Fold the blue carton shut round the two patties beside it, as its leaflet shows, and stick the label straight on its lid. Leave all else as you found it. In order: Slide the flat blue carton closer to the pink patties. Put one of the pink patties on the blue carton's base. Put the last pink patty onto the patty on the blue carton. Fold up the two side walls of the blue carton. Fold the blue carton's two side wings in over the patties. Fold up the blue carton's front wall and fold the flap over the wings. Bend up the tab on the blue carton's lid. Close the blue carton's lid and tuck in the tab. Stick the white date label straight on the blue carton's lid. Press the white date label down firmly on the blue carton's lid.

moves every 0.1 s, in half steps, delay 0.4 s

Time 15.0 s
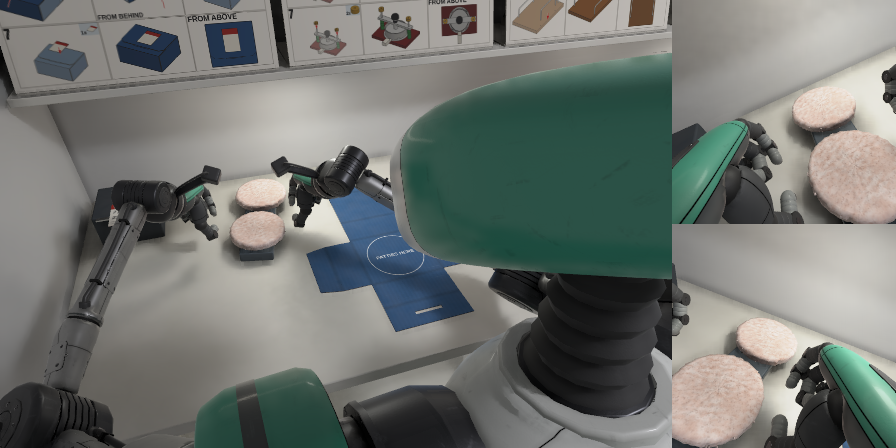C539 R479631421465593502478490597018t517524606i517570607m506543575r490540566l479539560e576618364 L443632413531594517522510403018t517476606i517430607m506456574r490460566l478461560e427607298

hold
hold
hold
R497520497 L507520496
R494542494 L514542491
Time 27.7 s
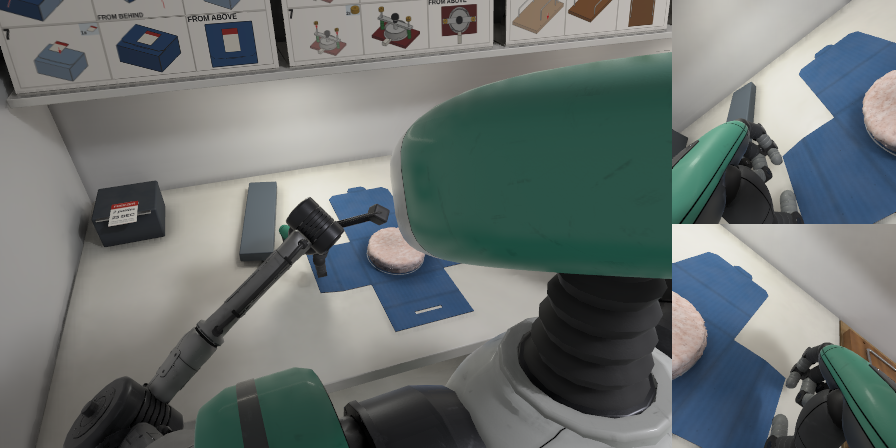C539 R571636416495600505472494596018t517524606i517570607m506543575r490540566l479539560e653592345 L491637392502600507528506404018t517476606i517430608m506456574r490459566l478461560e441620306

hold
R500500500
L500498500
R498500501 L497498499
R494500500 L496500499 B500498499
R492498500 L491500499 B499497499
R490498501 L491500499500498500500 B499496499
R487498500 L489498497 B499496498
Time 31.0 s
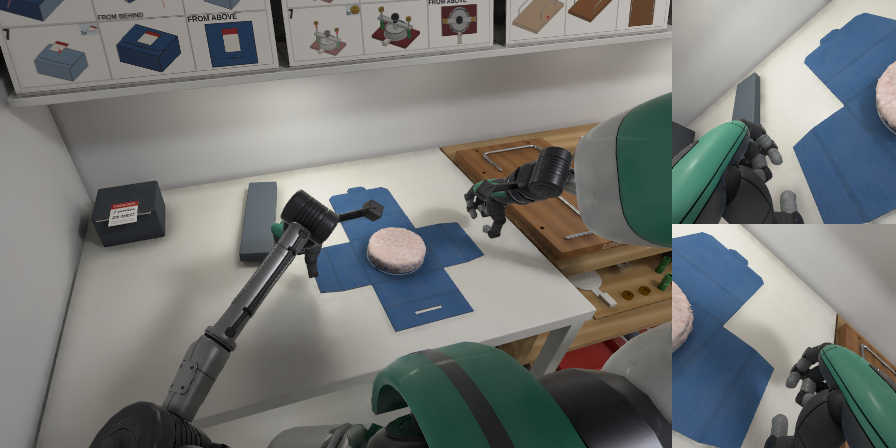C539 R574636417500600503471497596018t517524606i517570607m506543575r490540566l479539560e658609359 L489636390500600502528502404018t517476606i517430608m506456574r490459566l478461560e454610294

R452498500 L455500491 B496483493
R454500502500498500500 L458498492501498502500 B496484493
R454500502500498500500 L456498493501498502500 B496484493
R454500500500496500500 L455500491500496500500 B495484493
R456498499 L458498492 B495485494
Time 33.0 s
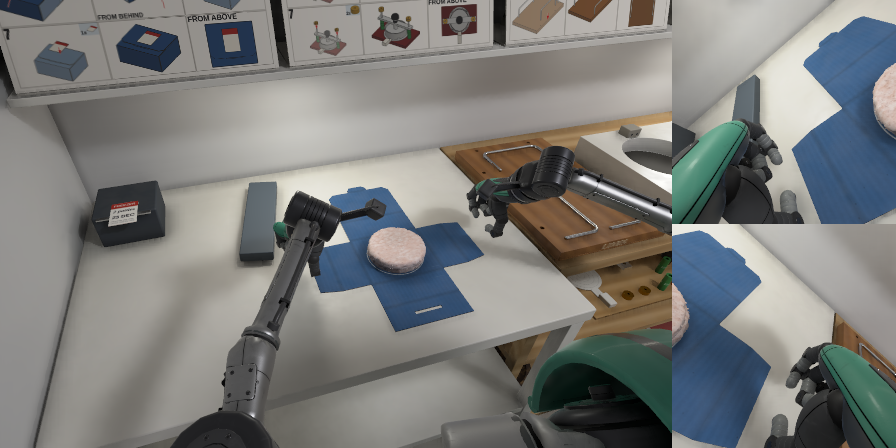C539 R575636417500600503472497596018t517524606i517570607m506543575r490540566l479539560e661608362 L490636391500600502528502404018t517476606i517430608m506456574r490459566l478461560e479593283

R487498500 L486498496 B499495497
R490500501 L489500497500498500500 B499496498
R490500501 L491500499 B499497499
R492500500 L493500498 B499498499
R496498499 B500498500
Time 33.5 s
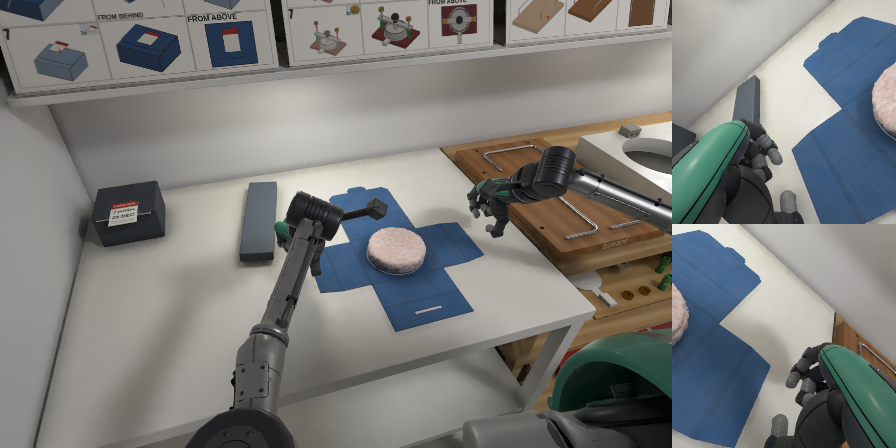C539 R576636417499600503472497596018t517524606i517570607m506543575r490540566l479539560e661607361 L490636391499600502528502404018t517476606i517430608m506456574r490459566l478461560e483591282

hold
hold
L500500500
R499498498
L500500500
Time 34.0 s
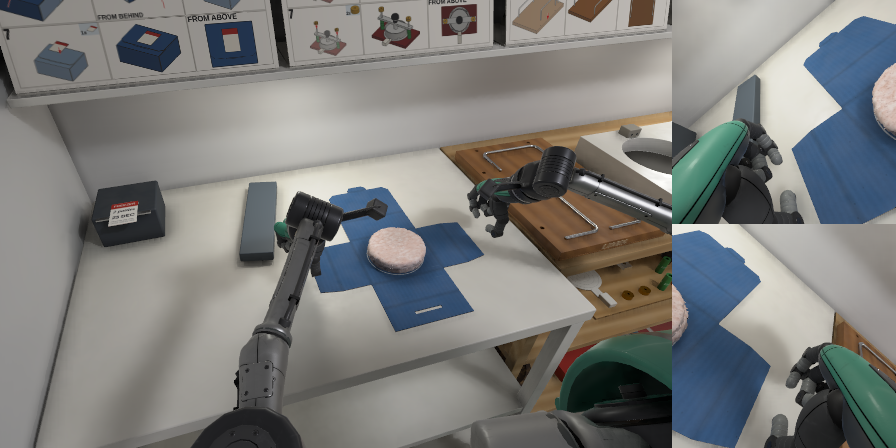C539 R576636417499600503472497596018t517524606i517570607m506543575r490540566l479539560e661607360 L490636391499600502529503404018t517476606i517430608m506456574r490459566l478461560e485590282

hold
hold
hold
Le502510499
Le505524503
L502500499e509540501
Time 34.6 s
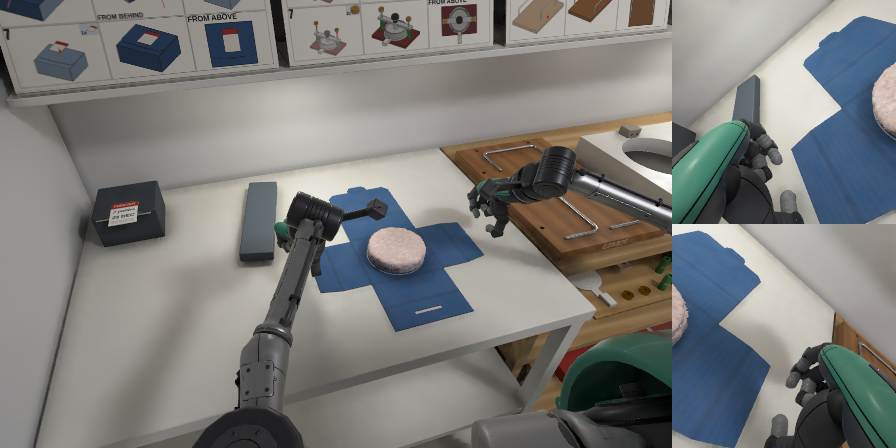C539 R576636417499600503472497596018t517524606i517570607m506543575r490540566l479539560e661607361 L490636391499600502528502404018t517476606i517430608m506456574r490459566l478461560e485591282

Le513552502
Le517558507
L499502498e522562510
Le527564513
Le525550513
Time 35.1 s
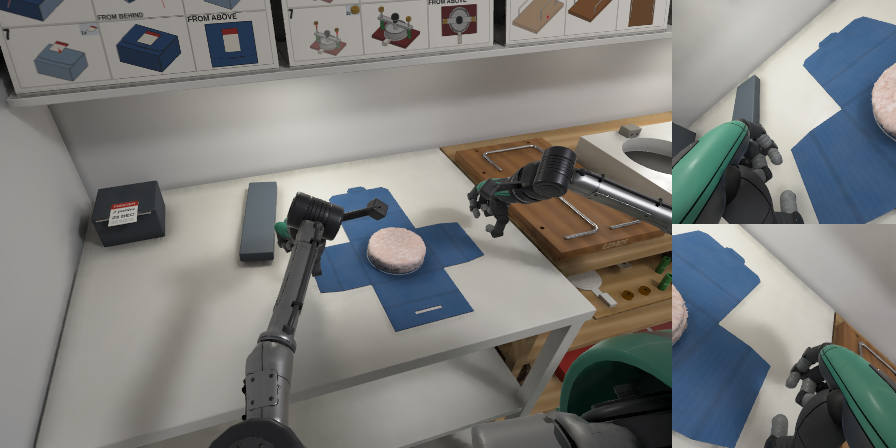C539 R576636417499600503472497596018t517524606i517570607m506543575r490540566l479539560e661607361 L490636391499600503528503404018t517476606i517430608m506456574r490459566l478461560e486595282

hold
hold
R499504498 L497502499
R494520500 L491522499
R487538500 L485542498
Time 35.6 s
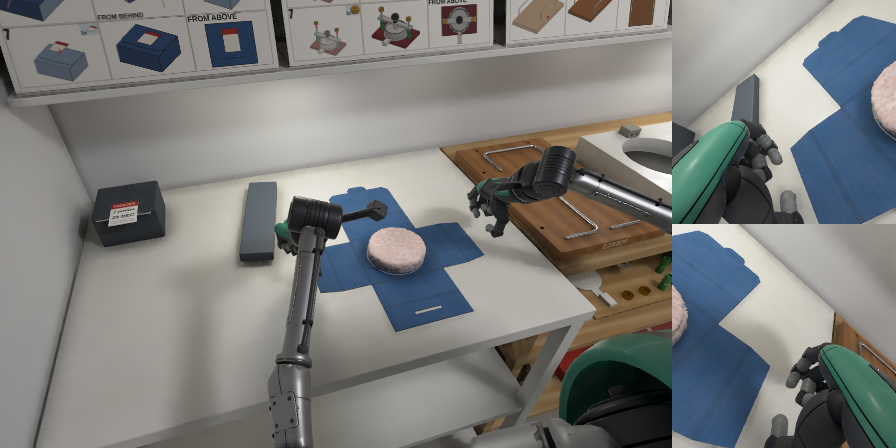C539 R576636417499600503472497596018t517524606i517570607m506543575r490540566l479539560e661607361 L490636391499600503528503404018t517476606i517430608m506456574r490459566l478461560e492611284

R489540499 L489544499
R496532499 L496532501
R499522498 L502522499
R499516498 L502516499
hold
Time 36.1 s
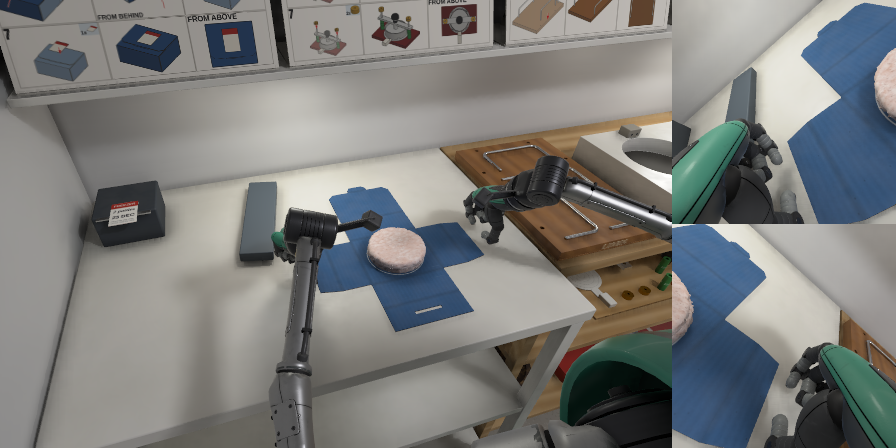C539 R574641417499600502472498596018t517524606i517570607m506543575r490540566l479539560e660609360 L488642391499600503529503404018t517476606i517430608m506456574r490459566l478461560e493613283

R500506500
Rt501499501 Lt501501501
hold
Ri500500501 L503506501t501501502
R496506499t501499502 L505506503
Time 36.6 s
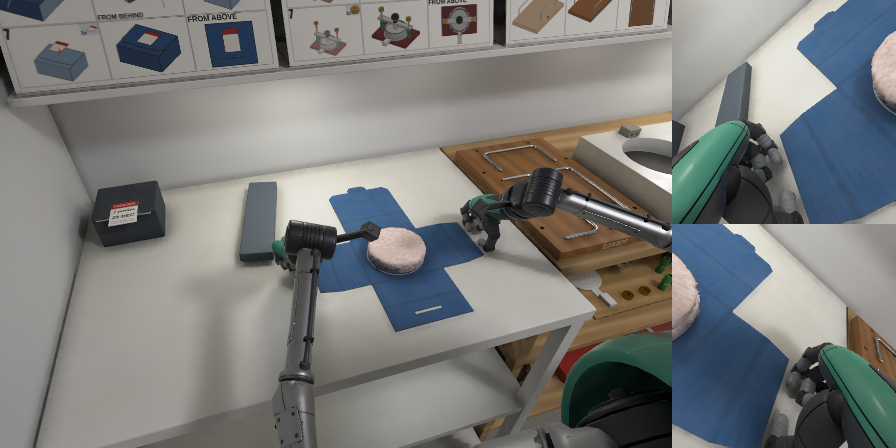C539 R574645417499600503472497596018t516524605i517570607m506543575r490540566l479539560e659611359 L488646391499600503529503404018t517476605i517430607m506456574r490459566l478461560e493614283

R491506499t501498502 L509506503
R489506497i500500501 L512508505
R489508497 L512508505
R491506497 L509506503
hold
R493502498t504499502 L507502502t504502502
R493498498 L507498502499500498500
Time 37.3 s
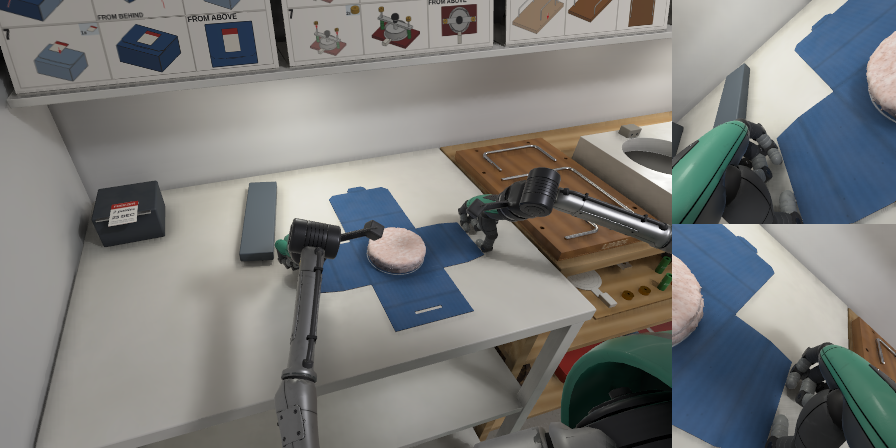C539 R572645417499600503472497596018t516524606i517570607m506543575r490540566l479539560e658611359 L490646391499600503529503404018t516476606i517430608m506456574r490459566l478461560e494615283

R493494498497498505500 L505494503502500493500t505502502
R494492495497498511500t505499501 L504492501505502488500t505502501
R494490495496500516500 L506490500506502486500
R492488494495500518500t506500500 L508488500505500484500t506501500
R492486494495498518500t506500499 L509490501505500482500
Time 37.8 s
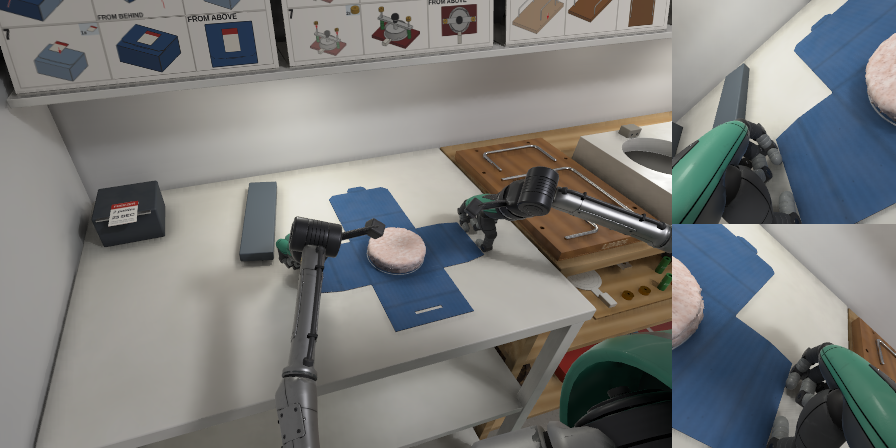C539 R572645417498600502472498596019t515523607i517570608m506543575r490540566l479539560e658611359 L490646392501600503529503404019t515477607i517430608m506456574r490459566l478461560e494615284

R490488495495498518500t507500499 L511492501504500480500t506500500
R487490493493500519500 L511492503506500479500t507500500i500499500
R487490493493500519500t507501500 L513492502505502482500
R487488493495498518500t508501500e510504499 L513490502505502484500t508500500
R488486495496498514500 L511490503504500486500t507500500
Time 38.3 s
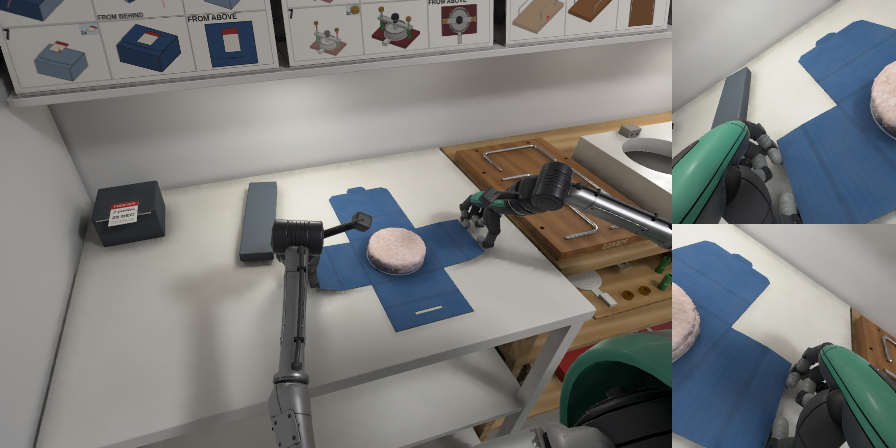C539 R572642417485599498472497596019t515523607i517570608m506543575r490540566l479539560e662613358 L490643392514599507529503404019t515477607i517430607m506456574r490459566l478461560e494615283

R492486496499500503500 L507490502501498496500
R497488499503502491500 L500490500496498508500t504500501
R509496501505502484500t502500501 L489498497495500516500t502500501i500501500
R521504506505500482500t496500500 L479504494494500521500t496500500
R516504505505500488500t495500500 Lt495500500
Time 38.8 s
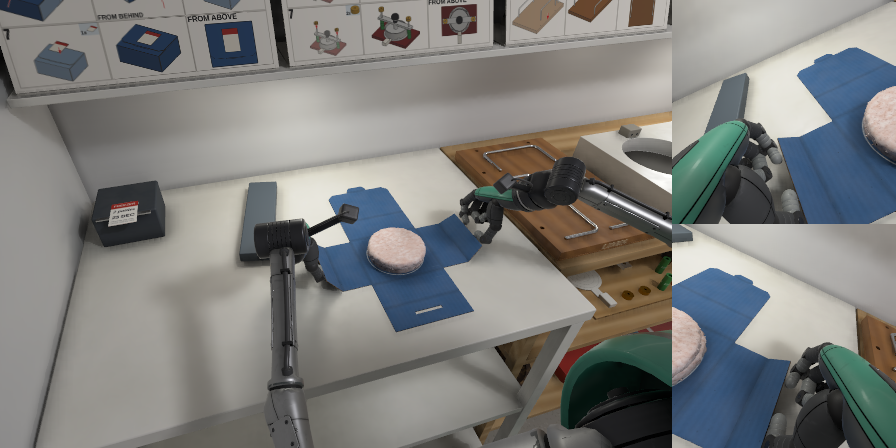C539 R570639416471596494471498596018t519524606i517570608m506543575r490540566l479539560e665614357 L492639392528595511528503404019t519477606i517429607m506456574r490459566l478461560e495617282

R507500502503500495500 L497500499499500504500
Rt498500500
Lt499500500
R500502500 L499502498
R500516500 L499516498
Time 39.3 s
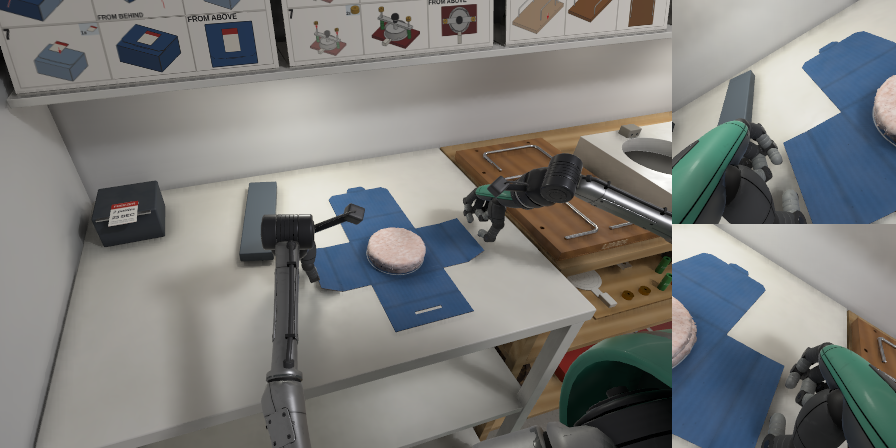C539 R573639417482598498472497596018t518524607i517570608m506543575r490540566l479539560e664612359 L489640391516598507528502404019t518477607i517430607m506456574r490459566l478461560e493614283

R499530498 L499530498
R499528498 L499530498
R497518499 L502520499
R493508498 L509508501
R488500495 L511500503
R492486496 L509486501
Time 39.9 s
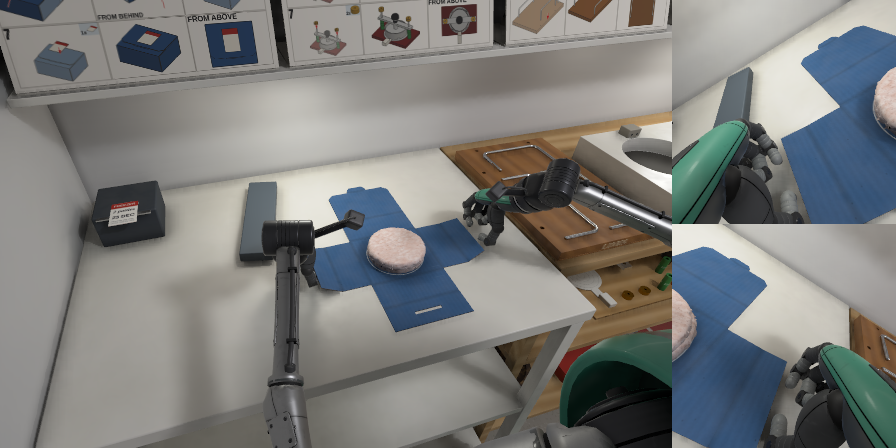C539 R573642417483599498471497596018t517524606i517570608m506543575r490540566l479539560e664613358 L489643391516598507528503404019t517477607i517430607m506456574r490459566l478461560e494615282

R495474497 L504474501
R491466497i500500499 L509466501
R484462495 L514462504
R479460492 L523460506
R472460492t501499500 L528458508
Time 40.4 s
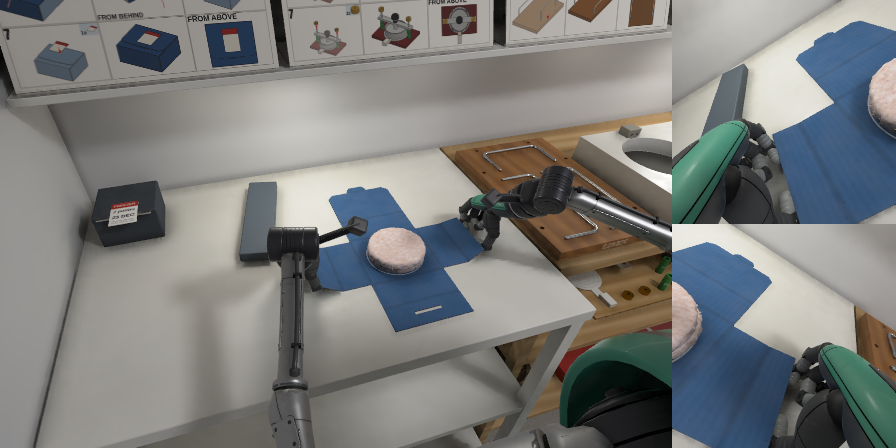C539 R571643417483598498472497596018t516524606i517570608m506543575r490540566l479539560e663614357 L491645391516598508528503404019t517477607i517430607m506456574r490459566l478461560e494616282

R467460489499500503500e473476508 L535462510499500498500
R463464488499500504500 L539464511501500496500
R459470488497500505500 L544470514502500493500
R454478487497500509500 L544478514503500491500
R454498487498500513500 L546500513505500488500
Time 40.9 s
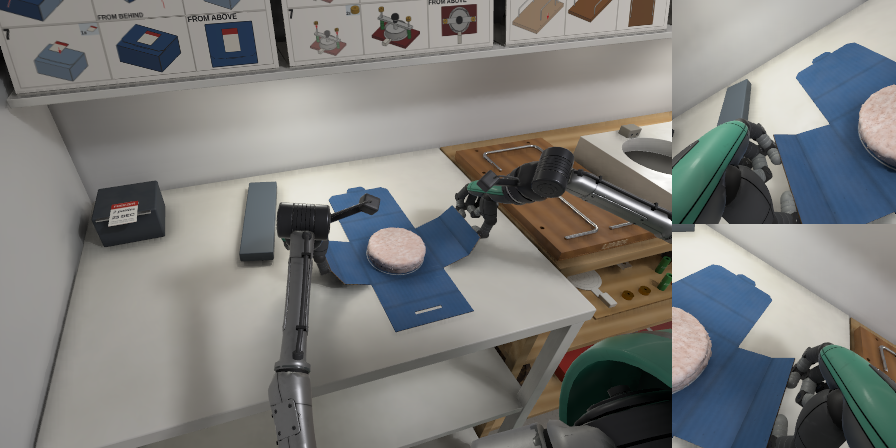C539 R566634415483598498471497596018t517524607i517570607m506543575r490540566l479539560e658610359 L495635393516598508528503404019t517477607i517430607m506456574r490459566l478461560e493614285

R456520486496500516500 L546520513505500484500
R458536486495500516500e494508495 L544536514505502482500t501499500
R463544488495500518500e501506497 L538542513505500482500
R468540491496500516500e503506497 L533542511504500484500t501500500
R472532492496500514500e499504498 L528532508505500488500
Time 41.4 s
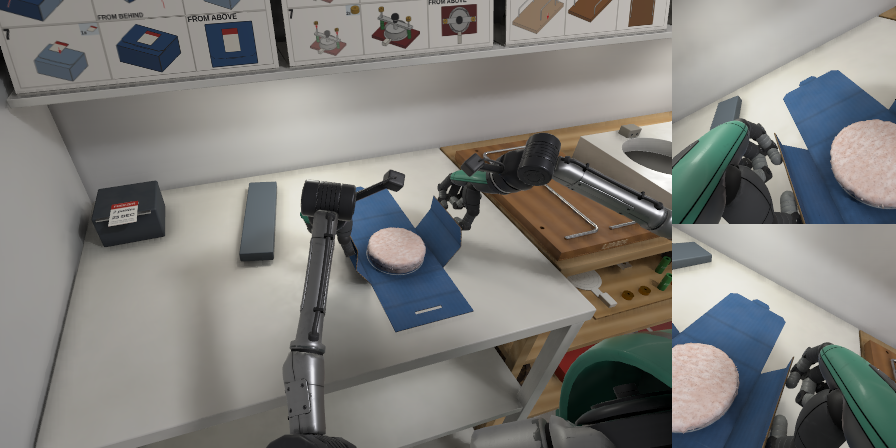C539 R555627412476597495471497596019t517523606i517570607m506543575r490540566l479539560e650606359 L507629396523597510529503404019t516476606i517430607m506456574r490459566l478461560e495615290

R481518493e499502498 L520522504504500492500
R491510497e497502499 L511510501501500497500
R495506497501500502500t500500501e497502499
Ri500500501 Lt501501501
Rt501500501 Li500500501
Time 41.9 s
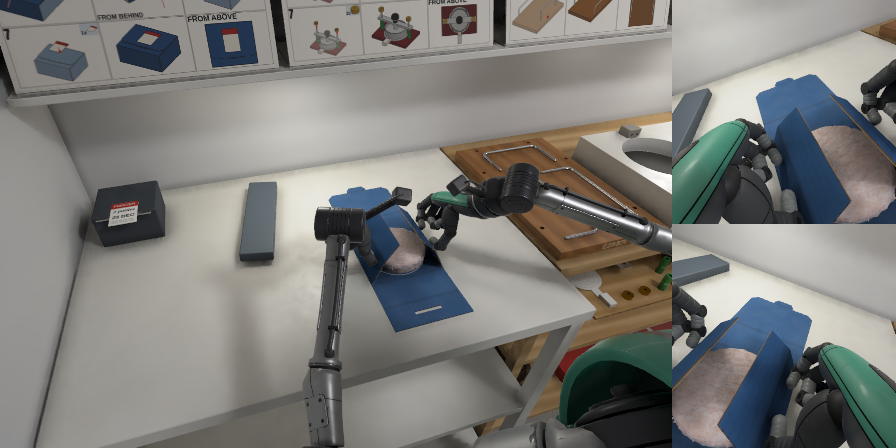C539 R544637409462592491471498596019t517523606i517570607m506543575r490540566l479539560e649608358 L517638399537592513529502404018t517476606i517430607m506456574r490459566l478461560e500623289

hold
R495506497t501500501 Lt502502502
R490508495 L501508489
R485508486i500500501e492492502 L494508475
R474508464e492480507 L483508459t501503502
R466508444t502499502e490474509 L478506448500502500500
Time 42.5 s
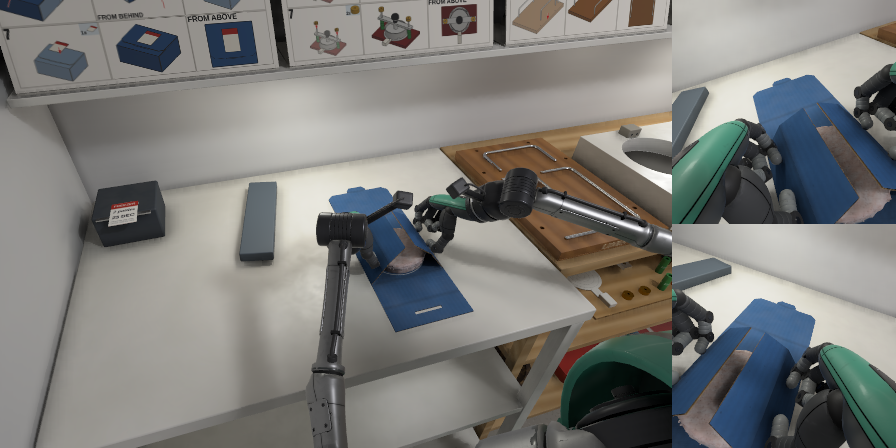C539 R543638408460591491472497596018t516524606i517570607m506543575r490540566l479539560e649608358 L518639400538591514529503404018t516475606i517430607m506456574r490459566l478461560e500623289

R466506431t503499502e492474509 L483506438t500503501
R475506426499500498500i500499501e497472509 L494506435498502501500
R488506420t503498503e503476510 L506506433
R497508417500500500500t504498503e508492504 L517506432i500502501
R500508425t504497503e504506501 L518506442t501503502
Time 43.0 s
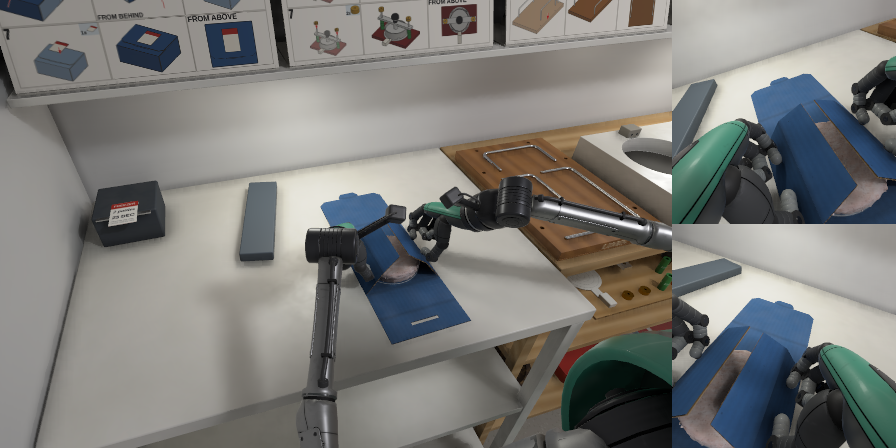C539 R539638401460591491472497596017t515525605i517571607m506543575r490540566l479539560e648604359 L514639390538591515529504404018t517475606i517429608m506456574r490459566l478461560e499622281

R498508440 L517506459
R493508464i500498501 L514508479
R490508482t504496503 Lt503502502
R490508486 L510508499
Rt504495502
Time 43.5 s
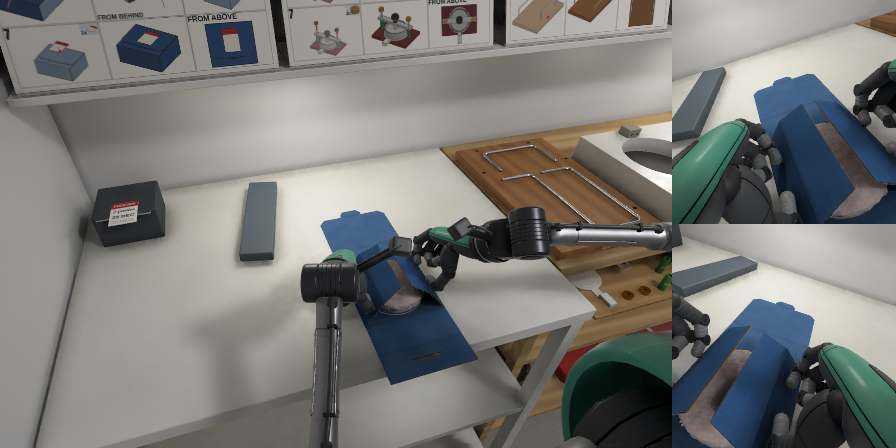C539 R539638383460591492473496596017t516525606i517571608m506543575r490540566l479539560e651600362 L514639374538591515529504404019t516477606i517430608m506456574r490459566l478461560e501624264

R490504486i500498500 L510504499t504502502
R492488488 L513486502i500501500
R490468488t504495502 L516466505499504498500t505502502
R481456491498500507500t504496502 L523456507502504493500
R472458492496500514500i500501500 L530458510504502486500t504501501i500499500
R470476490494500521500t500501500 L532476509508500479500t501500500
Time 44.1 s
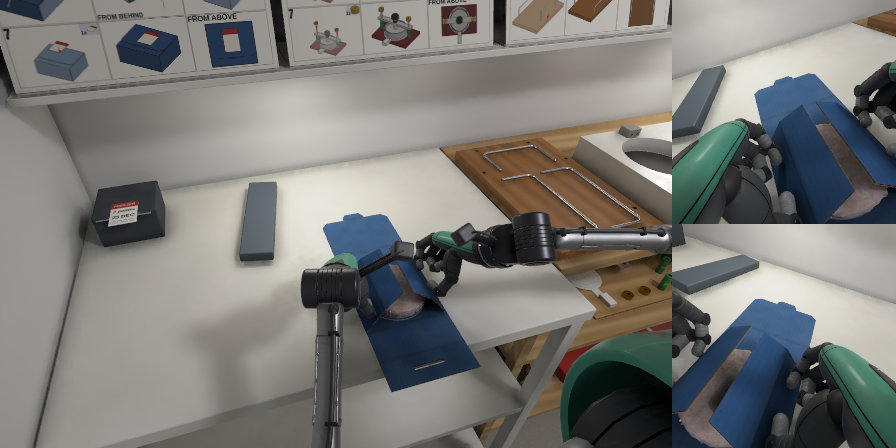C539 R540638381460591492473497596017t516525606i517570608m506543575r490540566l479539560e652601362 L514639372538591514529503404019t515477606i517430608m506456574r490459566l478461560e502624262

R470496490492500528500t499502499e504522492 L530496510508500472500t500499500
R472518492492500528500t498503499 L528518508508500472500t499499499
R479530494494500523500t497502499 L523532506506500477500t498498499
R486534496498500513500t498502499 L516534504504500486500
R495530497t498502499 L505530503501500497500t498499500
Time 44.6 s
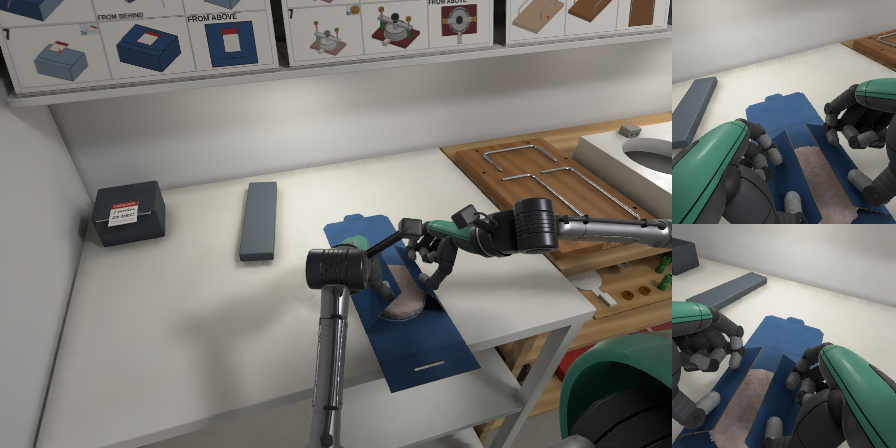C539 R534629378451587488472498596022t520520608i517570608m506543575r490540566l479539560e649601361 L521630374548586516527503404021t520479608i517430608m506456574r490459566l478461560e501624265

R507520502501500496500 L493520498497500505500
R516516505503500489500 L484516495495500510500
R524514509503502482500t498500500 L473514494492500515500t498499499
R531514513504502478500 L466512492491498519500t499500500m501501500r499501499
R531516513503502476500t500499500e505476511 L466514492489498520500
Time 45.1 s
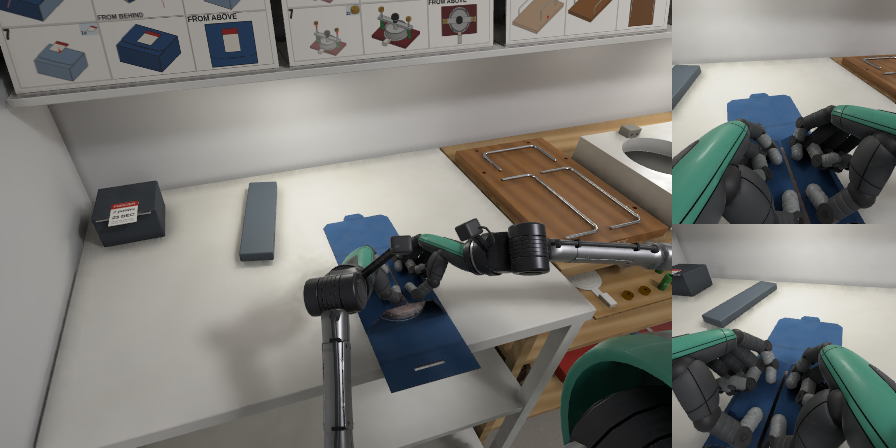C539 R528634377438577485473497596018t518524606i517570608m506543575r490540566l479539560e651608359 L526635375561577520527504404019t519477607i517430608m506456574r490460566l478461560e507630263

R529514512503504476500 L469514493489498518500
R515498508500502481500m501499500 L482498495491498513500
R503472503500502487500 L493472498492498509500r501499501
R517446507502502485500m501500500 L484444496493498513500m501501500
R536432510505500482500 L465432490495498518500
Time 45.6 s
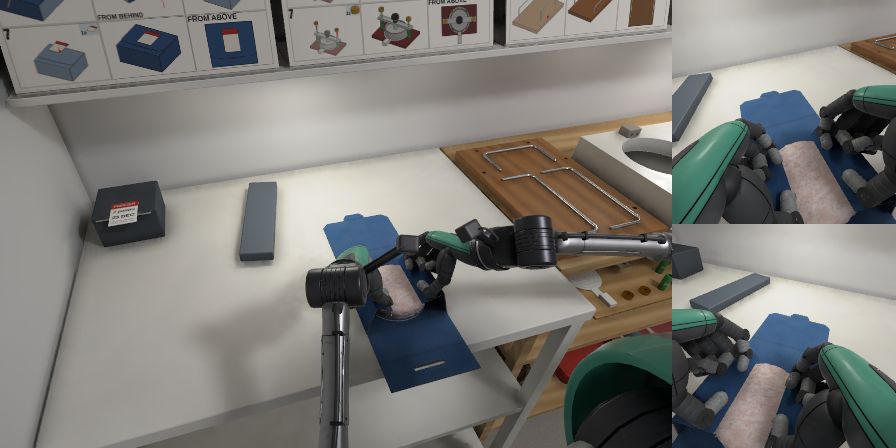C539 R535634378450586489472495596018t516524606i517570608m506544574r490540566l479539560e651603361 L521635374547587517526505404018t517476607i517430608m506456574r490460566l478461560e503626263

R545442511504500484500e517456514 L460442485496500516500m500499500
R540458508503500489500m499500500 L461458489497500509500m499499500
R523480507 L475478495497500505500
L491494499
R501500502
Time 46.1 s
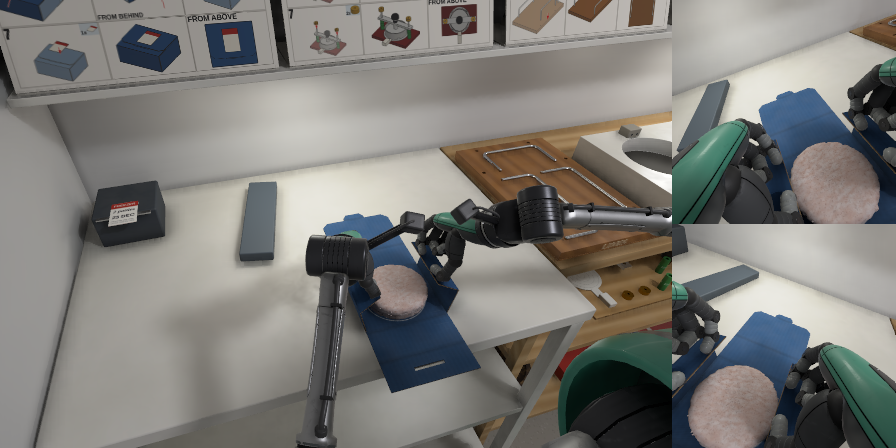C539 R541625380465593493473497596018t517524606i517570608m507543574r490540566l479539560e650595363 L514626372534593513527503404018t517476607i517430608m507457575r490460566l478461560e497619266

hold
R501498497 L502500499500502500500t500503500i500498500
R498498488506492500500 L503496503502516499500t499508500i499492499
R495496478513486502500 L505492509503528497500t498513508i498487508
R496496472518484503500 L505490511505534496500t498514513i498484516
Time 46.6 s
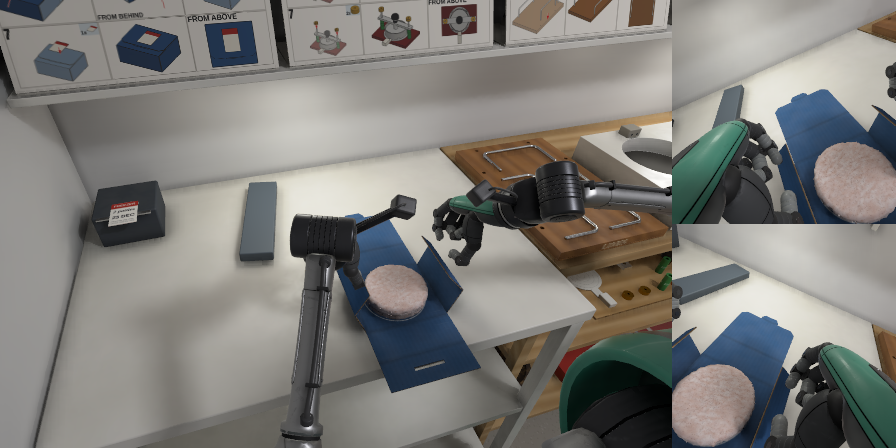C539 R546620382469595494473497596018t517524606i517570608m506543574r490540566l479539560e653590364 L508621371529595511527503404018t517476607i517430608m506456575r490459566l478461560e495616267

R496496472518482503500 L507490510505536496500t499516515i499485515
R496496474518482503500 L507490510505536496500t501517510i500484508
R496496474516482504500 L507492510505536496500t501517503i501488502
R496496472516482504500 L507492510506536498500t500511499i501491498
R496498472518484503500 L508490512505536496500t499506498
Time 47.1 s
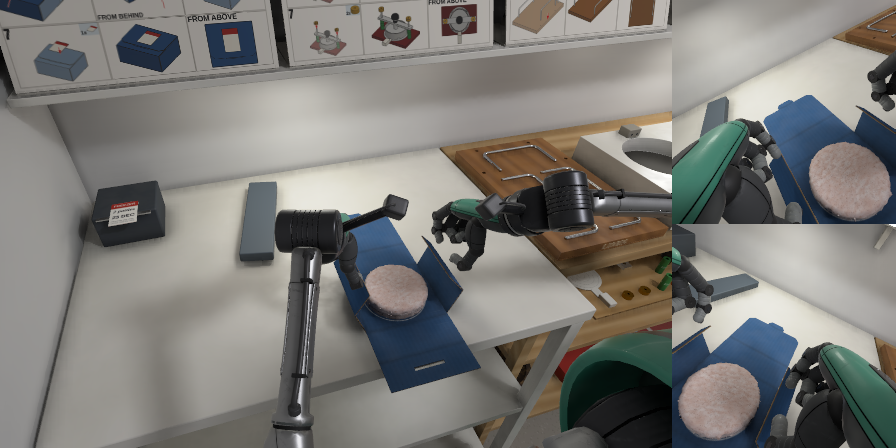C539 R546619378469595500465489593018t517524606i517570608m506543574r490540566l479539560e654590365 L510619372532594507510505401038t515489615i515415618m506456575r491459566l478461560e494614269

R496498474518484503500e509494503 L507490510503534497500
R496496474516482504500e511492503 L507490510503534497500
R498496473516482504500 L507490510505536496500i500499500
R496496472516484505500 L509490510505536496500
R496498472516482504500 L509492510505534496500
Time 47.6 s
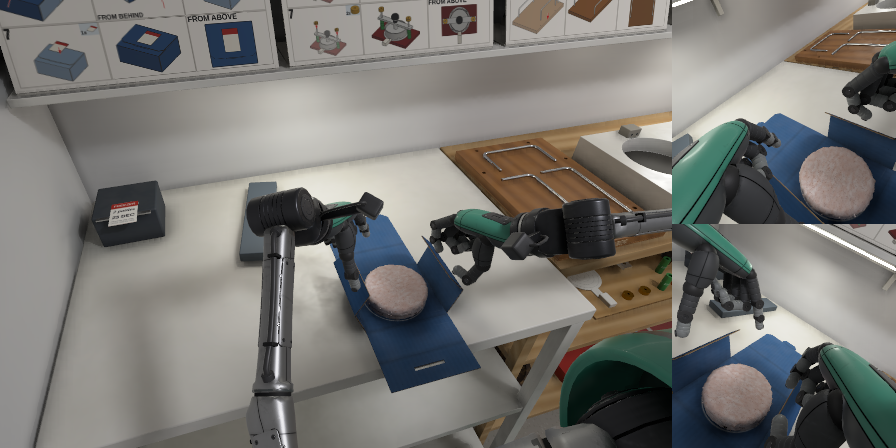C539 R544618371465593510451473583018t517524606i517570608m506543574r490540566l479539560e657591365 L512617374536593500475509404070t515511623i515396624m506456575r491459566l478461560e491610276

R496496474518482503500 L508492512505534496500
R496496474518484503500 L510492512506536498500
R496496474516484504500 L509490510506536498500
R496496474516482504500 L509490510503534497500
R498496473518482503500e507494502 L509492510503534497500
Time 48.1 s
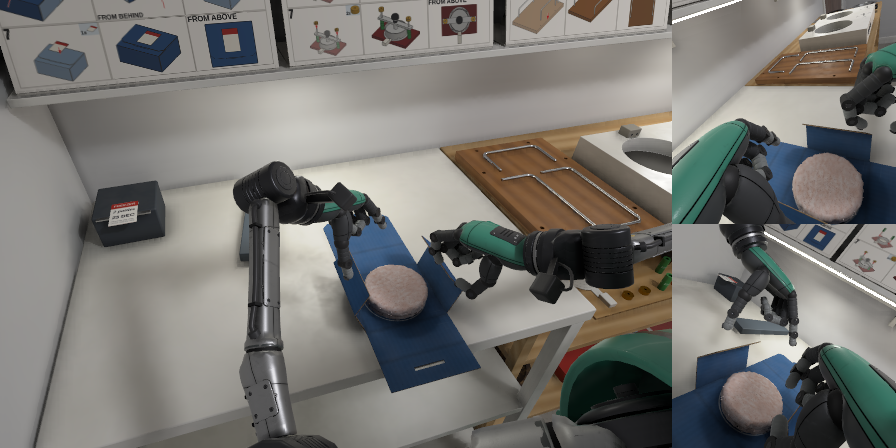C539 R543617364460590518439459568018t517524606i517570608m506543574r490540566l479539560e659590365 L514614377537592491445514417072t515512623i515394623m506456575r490459566l478461560e490607287

R497496471518482503500e505492503 L510492512503536497500
R497496476516484504500e504496501 L509490510504534499500e513482548
R498498486509490503500 L506494506504520499500e506484525
R500500494503496501500 L503496501502506499500
hold
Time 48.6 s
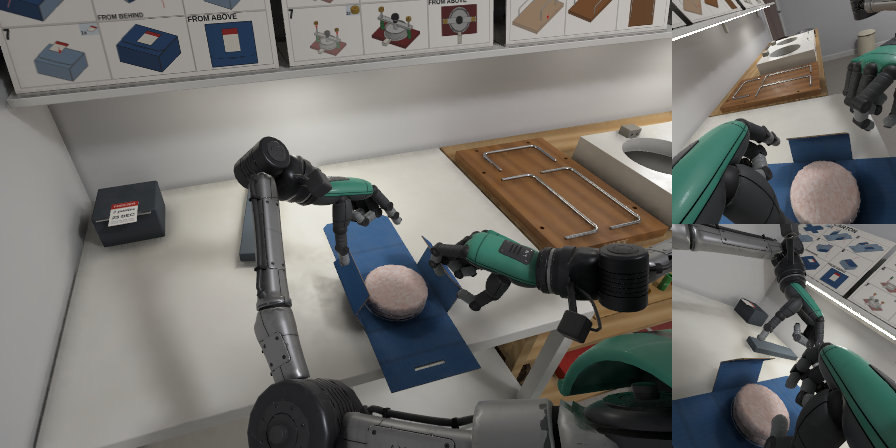C539 R542616357454585526431447550018t517524606i517570608m506543574r490540566l479539560e661590366 L516612380535592483422519441072t515512623i515394623m506456575r491459566l478461560e494607302

R500500500 L499500498
hold
hold
hold
hold
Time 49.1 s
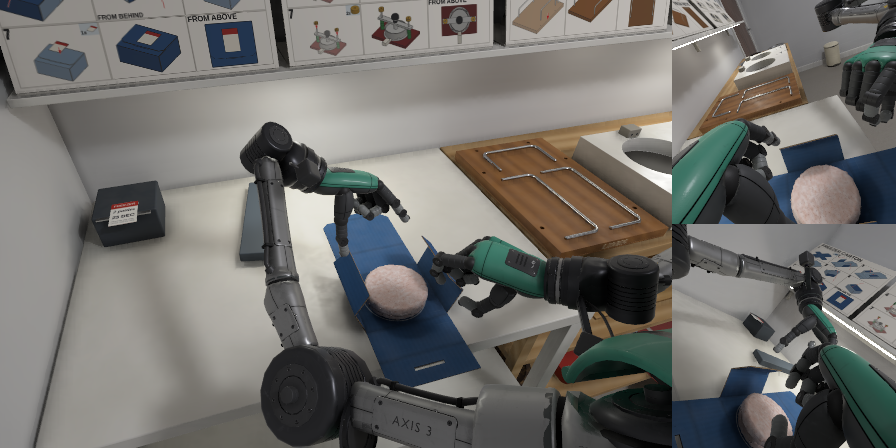C539 R541615354450582529429443540018t517524606i517570608m506543574r490540566l479539560e662589366 L517611381533592479413521455072t515512623i515394623m506456575r491459566l478461560e496604309

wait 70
R497528471505500509500 L496532501e492498488
R492556442509500516500 L494564502e492504481
R490566428512500519500 L503564501501502497500e498514486
R491564430512500519500 L518542505503500495500
R492566440510500518500e478568469 L539524511505500490500
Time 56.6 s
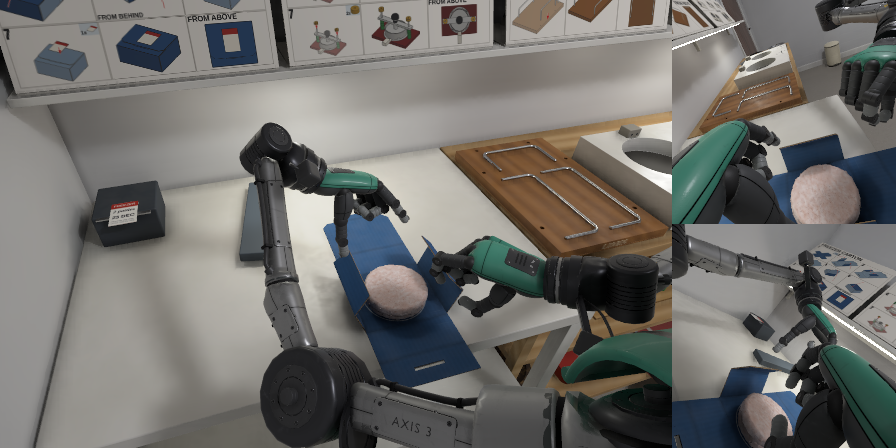C539 R541616354449581529429442540018t517524606i517570608m506543574r490540566l479539560e662589366 L517611381533592479413521455072t515512623i515394623m506456575r490459566l478461560e496604309

R492562452510498518500e480556470 L553510515509500487500
R491556469509498516500e486546475 L557508516508500485500
R489552485506500513500e489538478 L555512514505500488500
R490546495505500511500 L539514511499500503500
R491542497505500511500e501536475 L521516506491500519500
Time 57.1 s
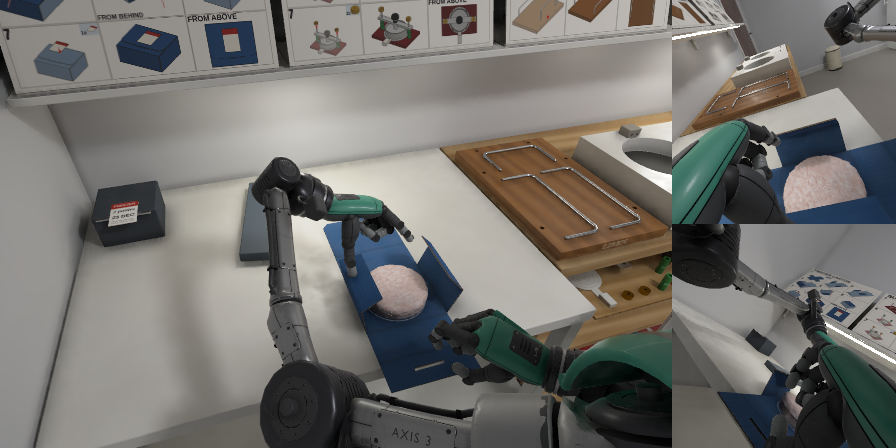C539 R538634336435567537442426533018t517524606i517570608m506543574r490540566l479539560e655611358 L524623383539590482415528456072t516512623i515394623m506456575r490459566l478461560e496609306

R491530505504500507500e506532477 L505512503487500525500
R491514513e509520487 L493508498487498525500
R494504521 L478504496490498522500t500501499
R494500523 L467500496491500518500t501500499
R494498523 L471502501492500515500t500498500
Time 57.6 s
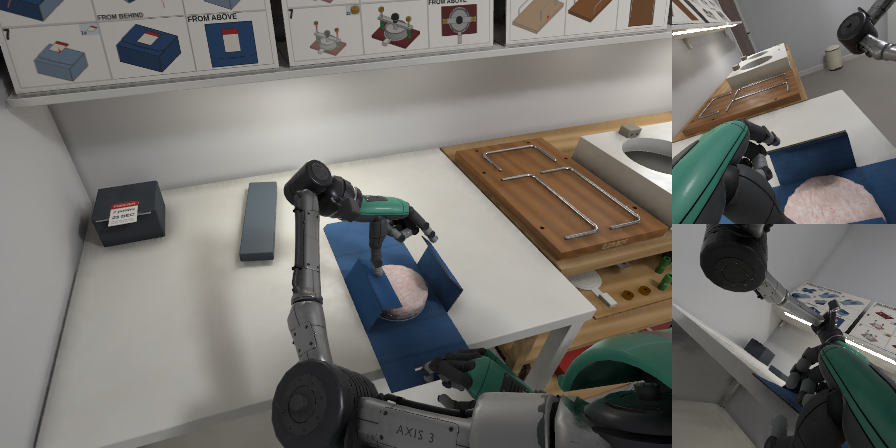C539 R535646334429558540449419529018t517524606i517570608m506543574r490540566l479539560e653619353 L533627386534592479413523456072t515512623i515394623m506456575r490459566l478461560e498611308

R494498521 L481504506493500513500t500495501
R496498514 L492502507496500508500t499496502
Li499501500
R500500500501500502500
Lt498500499
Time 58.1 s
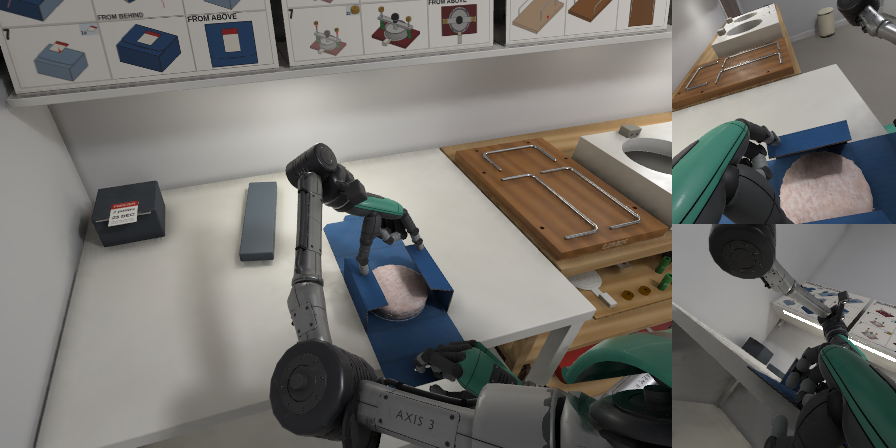C539 R533646339429558540449418528018t517524606i517570608m506543574r490540566l479539560e654621352 L526628385518594471411503454071t517511622i516394623m506456575r490459566l478461560e498606311

Li499501500
Lt498500499
Lt498500500i499501500
Lt498499500i499502500
Li499503501
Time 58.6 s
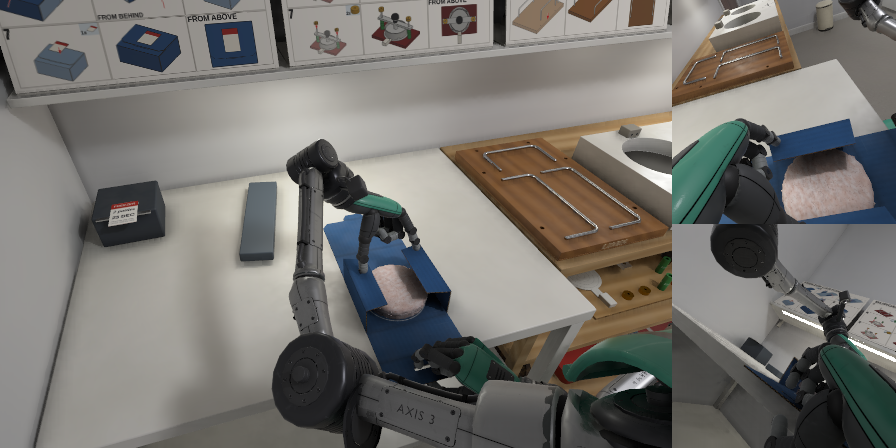C539 R533646340428557540450418528018t517524606i517570608m506543574r490540566l479539560e655621352 L525628386516594470411500454068t517508623i516395623m506456575r490459566l478461560e498606312

Lt498499500i499504501
Li499505501
Li499505501
Li500505501
Li501504501
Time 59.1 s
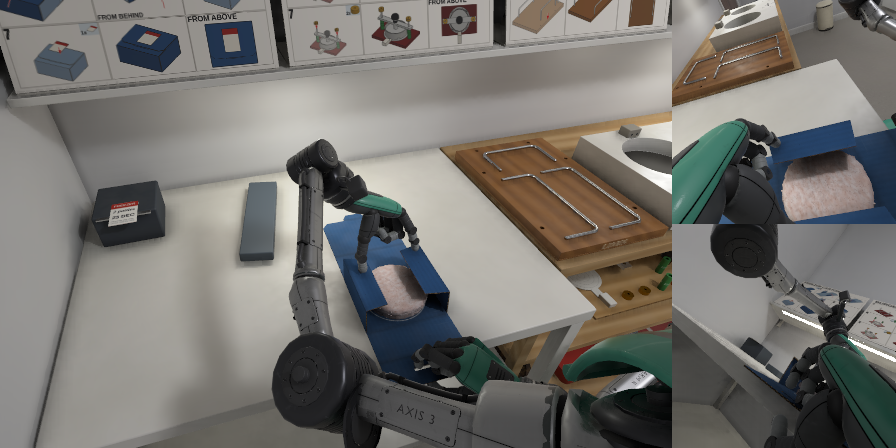C539 R533646340429557540450418528018t517524606i517570608m506543574r490540566l479539560e655621352 L525628386516594470411500454067t516508623i515397624m506456575r490459566l478461560e498606312

Li501504501
Li501504501
Lt499500500i501504501
Li501503501
hold
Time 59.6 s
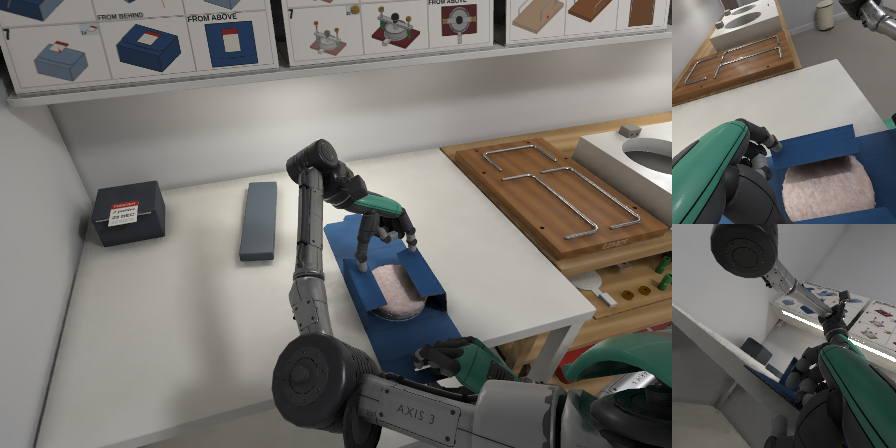C539 R533646340429557540450418528018t517524606i517570608m506543574r490540566l479539560e655621352 L525628386516594470411500454063t515508623i515404625m506456575r490459566l478461560e498606312

hold
Lt500499500
hold
Li500499500
hold
Lt500501500i500498500
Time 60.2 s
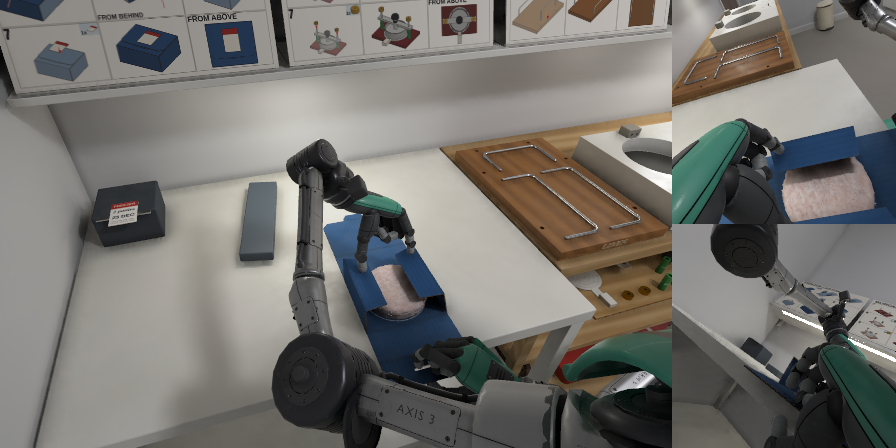C539 R533646340429557540450418528018t517524606i517570608m506543574r490540566l479539560e655621352 L525628386516594470411500454062t515508623i516407627m506456575r490459566l478461560e498605312

hold
hold
Lt501500500i500498499
Li499498499
Li499497499
